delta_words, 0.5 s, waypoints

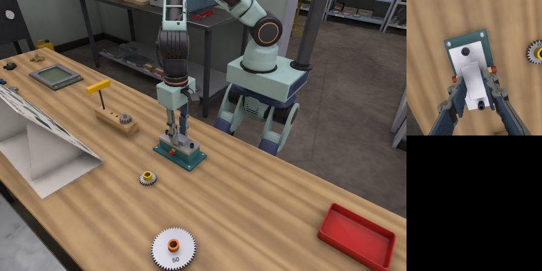R -62 515 637, 1 100 0, -61 1 -79, 30. Base. Camera 596, 2 63 78, 100 -3 0

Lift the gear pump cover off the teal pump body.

R up 30 tipaway 0 close 30 B500500500
